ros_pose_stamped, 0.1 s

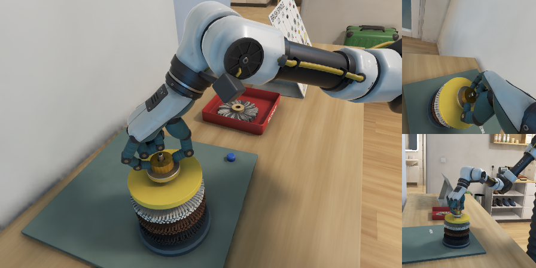R 521 -403 949, 0 0 -100, 100 5 0, 19, tips 16 23 106, 17 70 108, 6 44 64, -10 41 57, -22 41 52. Base. Camera 513 -91 1250, -15 -77 -62, -97 24 -6
pose: {position: {x: 0.5208, y: -0.4029, z: 0.9489}, orientation: {x: -0.691, y: -0.723, z: 0.000, w: 0.003}}
gripper: {position: 0.0189}
thumb: {thumb_x: 0.0157, thumb_y: 0.0230, thumb_z: 0.1064}
index: {index_x: 0.0168, index_y: 0.0701, index_z: 0.1077}
middle: {middle_x: 0.0064, middle_y: 0.0437, middle_z: 0.0643}
ring: {ring_x: -0.0103, ring_y: 0.0412, ring_z: 0.0573}
little: {little_x: -0.0216, little_y: 0.0411, little_z: 0.0520}
base: {forward: 0.0000, left: 0.0000, turn_left: 0.000}

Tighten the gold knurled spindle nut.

pose: {position: {x: 0.5193, y: -0.4024, z: 0.9491}, orientation: {x: -0.843, y: -0.538, z: 0.002, w: 0.000}}
gripper: {position: 0.0041}
thumb: {thumb_x: 0.0172, thumb_y: 0.0307, thumb_z: 0.1038}
index: {index_x: 0.0180, index_y: 0.0598, index_z: 0.1039}
middle: {middle_x: 0.0064, middle_y: 0.0447, middle_z: 0.0626}
ring: {ring_x: -0.0105, ring_y: 0.0414, ring_z: 0.0572}
little: {little_x: -0.0212, little_y: 0.0411, little_z: 0.0518}
base: {forward: 0.0000, left: 0.0001, turn_left: 0.000}
